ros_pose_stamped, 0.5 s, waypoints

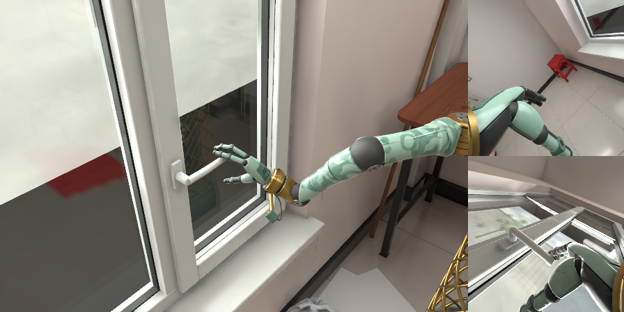R 409 -605 889, 40 -91 -15, 21 -7 98, 81, tips 13 -11 103, 18 88 104, 3 89 105. L 360 -13 974, 0 0 -100, -100 0 0, 81, tips 13 10 103, 18 -89 104, 3 -89 105. Camera 975 -17 1474, -59 -58 -56, -68 73 -3
right_pose: {position: {x: 0.4086, y: -0.6050, z: 0.8890}, orientation: {x: 0.727, y: 0.215, z: 0.081, w: 0.647}}
right_gripper: {position: 0.0806}
right_thumb: {thumb_x: 0.0126, thumb_y: -0.0109, thumb_z: 0.1029}
right_index: {index_x: 0.0180, index_y: 0.0885, index_z: 0.1042}
right_middle: {middle_x: 0.0029, middle_y: 0.0893, middle_z: 0.1053}
left_pose: {position: {x: 0.3598, y: -0.0131, z: 0.9737}, orientation: {x: -0.708, y: 0.706, z: 0.001, w: 0.000}}
left_gripper: {position: 0.0806}
left_thumb: {thumb_x: 0.0127, thumb_y: 0.0103, thumb_z: 0.1033}
left_index: {index_x: 0.0178, index_y: -0.0890, index_z: 0.1043}
left_middle: {middle_x: 0.0035, middle_y: -0.0895, middle_z: 0.1053}

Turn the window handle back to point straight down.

right_pose: {position: {x: 0.3979, y: -0.6111, z: 0.8462}, orientation: {x: 0.668, y: 0.299, z: -0.055, w: 0.679}}
right_thumb: {thumb_x: 0.0127, thumb_y: -0.0105, thumb_z: 0.1030}
right_index: {index_x: 0.0181, index_y: 0.0847, index_z: 0.1057}
right_middle: {middle_x: 0.0027, middle_y: 0.0897, middle_z: 0.1055}
left_pose: {position: {x: 0.3558, y: -0.0101, z: 0.9752}, orientation: {x: -0.707, y: 0.707, z: -0.001, w: 0.000}}
